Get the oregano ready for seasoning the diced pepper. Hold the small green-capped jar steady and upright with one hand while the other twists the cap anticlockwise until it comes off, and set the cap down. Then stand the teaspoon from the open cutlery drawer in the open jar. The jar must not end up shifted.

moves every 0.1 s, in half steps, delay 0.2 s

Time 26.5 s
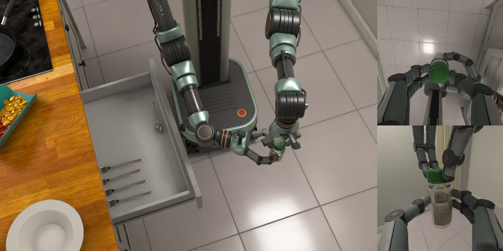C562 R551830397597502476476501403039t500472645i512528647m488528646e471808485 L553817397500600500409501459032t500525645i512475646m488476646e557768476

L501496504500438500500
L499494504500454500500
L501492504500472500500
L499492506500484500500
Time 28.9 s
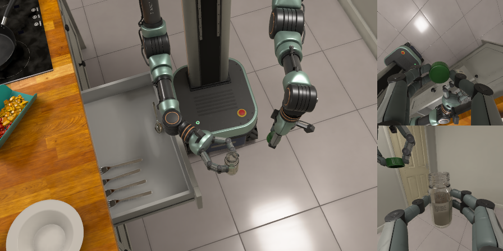C562 R511828386577501436436500423039t500472645i512528646m488528646e451819502 L547807398480598500458492409032t500525645i512475646m488476646e560767475

R387502500500538500500 L468500515498508539500
R390502502500540500500 L468498515498506537500
R390502504498542500500 L471498517498506537500
R393502507498542500500 L471496519498506537500
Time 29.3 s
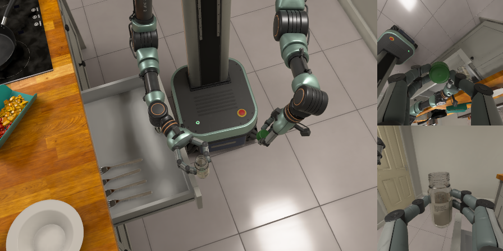C562 R487828385557501418418501443039t500472645i512528646m488528646e439821511 L540807399455589502457480412032t500525645i512475646m488476646e564771476

R395500509500542500500 L470500521498508537500
R400498510500542500500 L470498521498508537500
R402494511500542500500 L470498521498506539500
R403490513500542500500 L470496521498504539500
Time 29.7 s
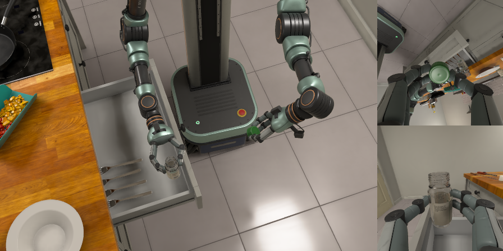C562 R464829385532501405405501468039t500472645i512528646m488528646e430820519 L533807402434575503460468414032t500525645i512475646m488476646e567777479

R405484515500542500500 L470496523498506537500
R405482515500542500500 L469496525498506537500
R407480516500542502500 L471496527498504537500
R407476516498542502500 L471494529498504537500
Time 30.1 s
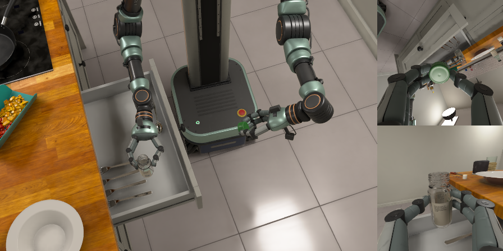C562 R443827387503501400400501497039t500472645i512528646m488528646e424819523 L526806406416554506466457416032t500525645i512475646m488476646e568783482

R407472516498542500500 L470494529498504539500
R408472518500542500500 L470492529498504537500
R406472519500542500500 L473494526499504535500
R408472520500542502500 L478494523498502529500
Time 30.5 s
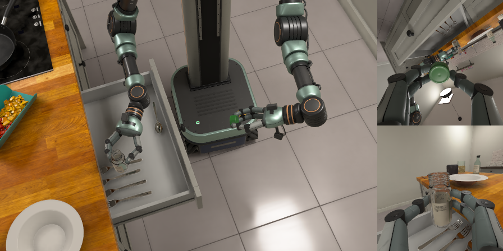C562 R423823390474501403403501526039t500472645i512528646m488528646e418817524 L519805411405530508477448418032t500525645i512475646m488476646e567789486

R409474522500542502500 L485494518498502521500
R409474524500542502500 L491496514499502515500
R409478524498542500500
R417486522498538500500t500523492i500479494m500479494
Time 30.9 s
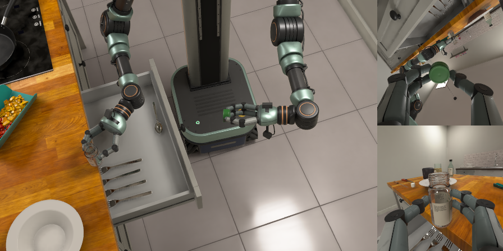C562 R402818394447502415415500553039t500472645i512528646m488528646e413814521 L514804416401510509487444419032t500525645i512475646m488476646e566794490

R443510519500526500500
R472530510500514502500
R491534506
R501526504
